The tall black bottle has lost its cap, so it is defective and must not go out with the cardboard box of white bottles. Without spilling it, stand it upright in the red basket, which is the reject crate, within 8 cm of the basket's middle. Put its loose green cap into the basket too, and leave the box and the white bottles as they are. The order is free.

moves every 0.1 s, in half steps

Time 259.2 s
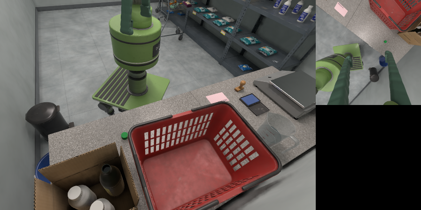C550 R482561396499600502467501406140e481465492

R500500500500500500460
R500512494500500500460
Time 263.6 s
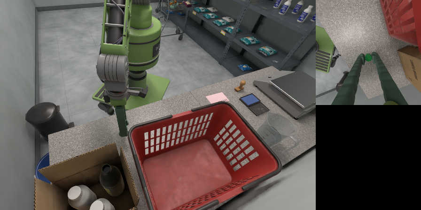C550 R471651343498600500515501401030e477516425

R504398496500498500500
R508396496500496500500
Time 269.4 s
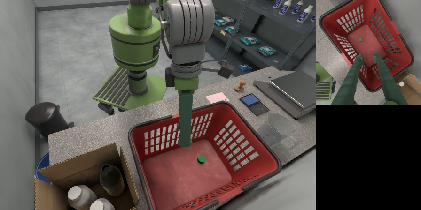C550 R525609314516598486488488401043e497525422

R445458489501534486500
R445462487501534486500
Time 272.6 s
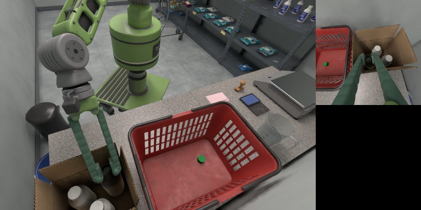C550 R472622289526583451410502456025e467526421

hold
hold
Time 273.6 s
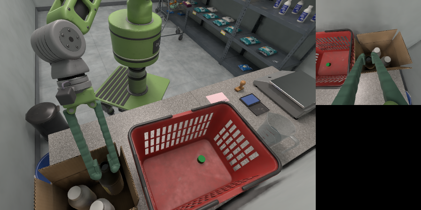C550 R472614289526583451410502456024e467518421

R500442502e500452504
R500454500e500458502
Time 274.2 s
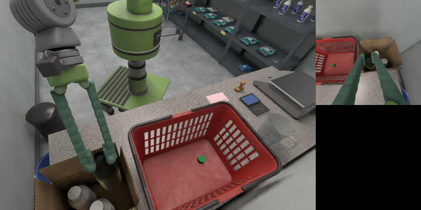C550 R472598289526583451410502455024e467504421

R500456500e500456502
R500456500e500458500
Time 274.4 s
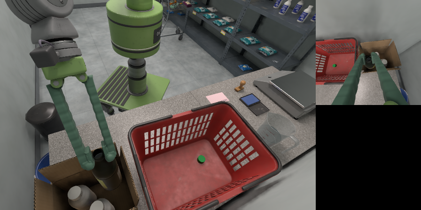C550 R472594289526583451410502456024e467499422

R500468502e500462498
R500484502
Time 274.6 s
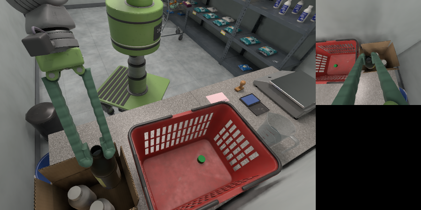C550 R472590289526583451410502456024e467495421

hold
hold
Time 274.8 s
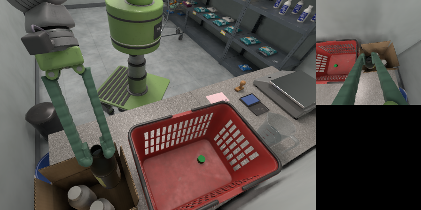C550 R472590289526583451410502456024e467494421

hold
hold
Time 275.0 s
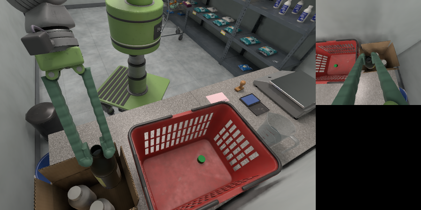C550 R472590289526583451410502456024e467494421

R500478500
R500458500
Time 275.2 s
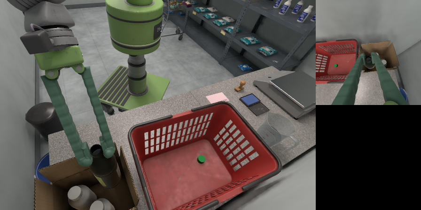C550 R472589289526583451410502456024e467494421

R500430502
R500412502
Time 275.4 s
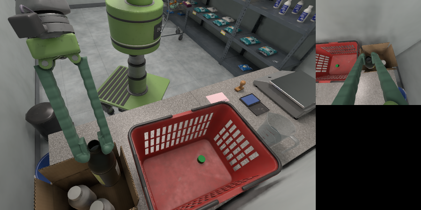C550 R472582289526583451410502456024e467492422

R500400500
R502396498
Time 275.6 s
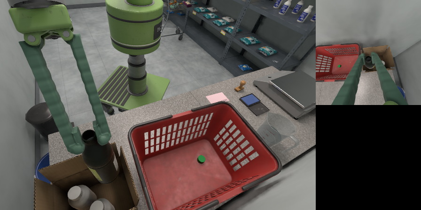C550 R472571289526583451410502456024e467489423

R504398502
R508406508
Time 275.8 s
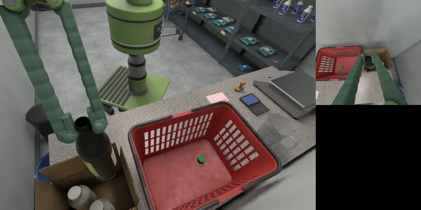C550 R472560289526584452410502456024e467488424

R521422519498502500500
R542440530498504500500
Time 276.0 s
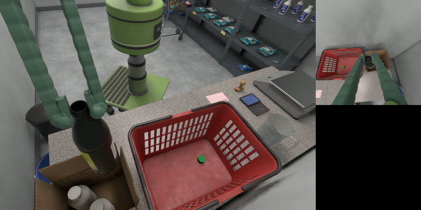C550 R474551291526583451410502456024e469484426

R564466538500504500500
R578490540502504500500
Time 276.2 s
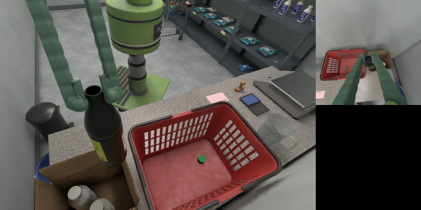C550 R481547295525583449409501458024e473475432

R584520533502504500500
R586538529
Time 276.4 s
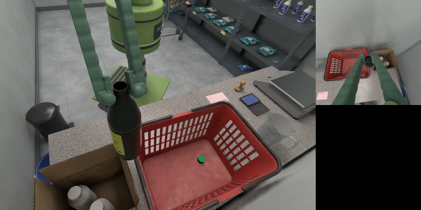C550 R491549298524583449409501459024e477469436

R584550529
R580554528502500500500
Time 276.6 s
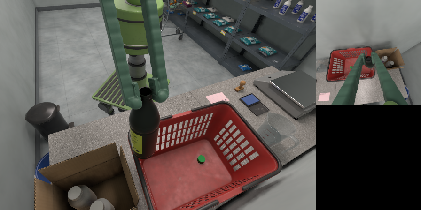C550 R500555302523583449409501460024e482467438

R575564524
R573568520
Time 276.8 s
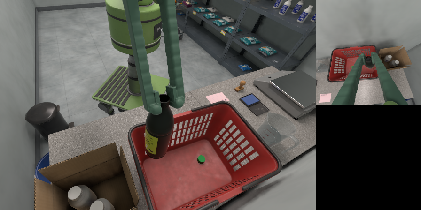C550 R509563304523583449408501460024e486466438

R571572518
R569572516
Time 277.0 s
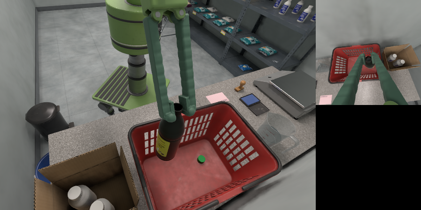C550 R517571306523583449408501460024e490468437

R565574512
R563576509
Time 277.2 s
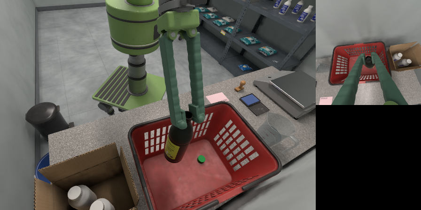C550 R525580307523583449408501460024e494470436

R561584509
R557588509
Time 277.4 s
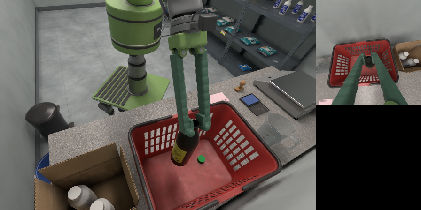C550 R531590308523583450408501460023e498475433

R551588509
R544586508
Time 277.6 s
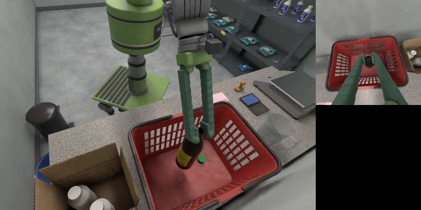C550 R537600309523583450408501460023e501480430

R536582504
R528576500
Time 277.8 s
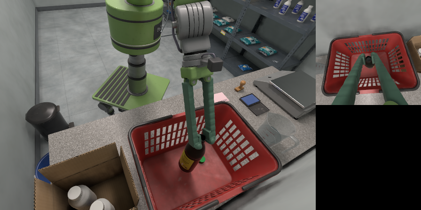C550 R542610309523583450408501460023e504486428

R514560499
R502540500
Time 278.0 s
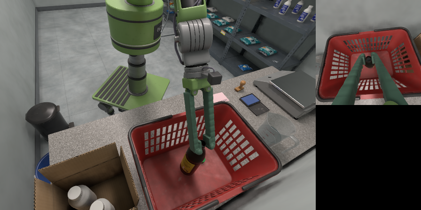C550 R544618309523583450408501460023e506491426

R498516502
R498502502
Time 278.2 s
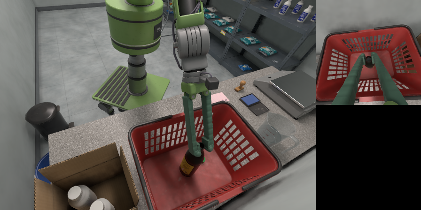C550 R544620309524583450409501460023e506492425

hold
hold
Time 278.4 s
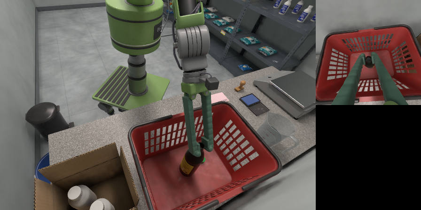C550 R544620309523583450409501460023e506492425

hold
R498502502
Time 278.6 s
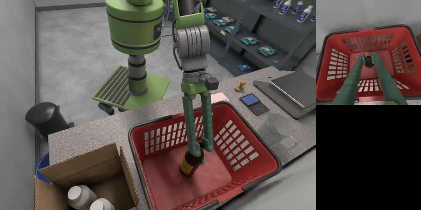C550 R544620309523583450409501460023e506492425

R498506500
R498508500
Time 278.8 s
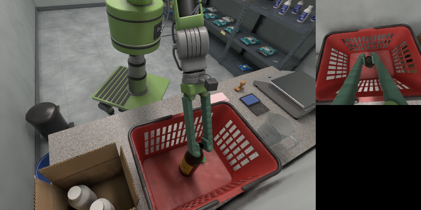C550 R543622309523583450409501460023e506493425

R498506500
R500496502
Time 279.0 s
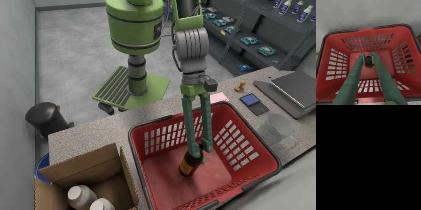C550 R543622309524583450409502460023e506494424

R498496502
hold
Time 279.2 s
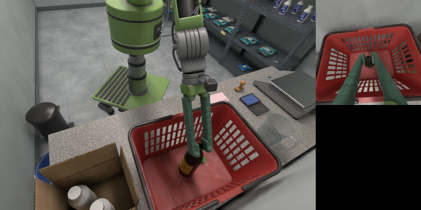C550 R543622309523583450409501460023e506493424

hold
hold
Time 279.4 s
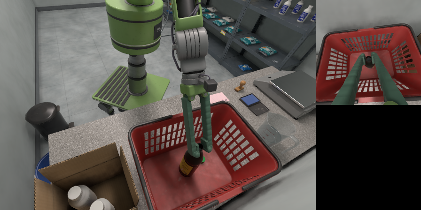C550 R543622309523583450409502460023e506493424

hold
R500496502500500500514
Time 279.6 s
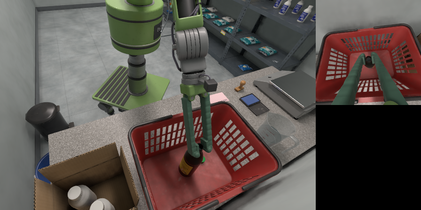C550 R543622309523583450409501460023e506493424

R500500502500500500513
hold
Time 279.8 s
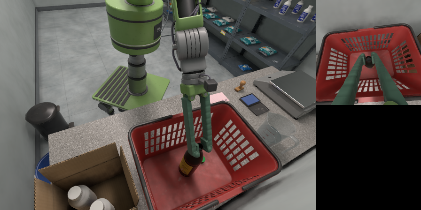C550 R543622309523583450408501460024e506493424

hold
hold
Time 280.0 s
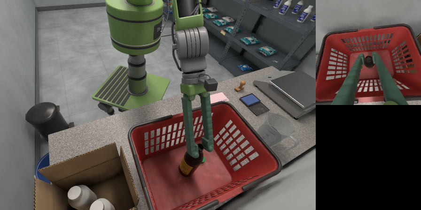C550 R543621309523583450408501460036e506493424

hold
R500500500500500500533
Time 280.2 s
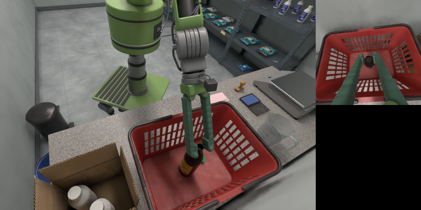C550 R543622309523583450409501460037e506493424

R500490500
R500472500
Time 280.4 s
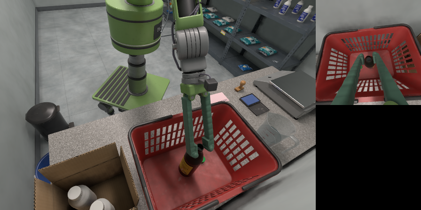C550 R543621309523583450408501460037e506493425

R500450500
R498430500
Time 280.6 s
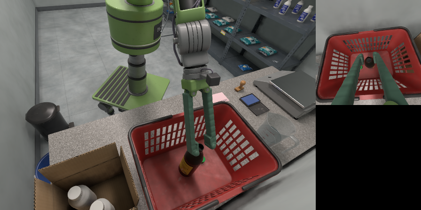C550 R543615309523583450409501460044e506489426

R498418500
R500414500
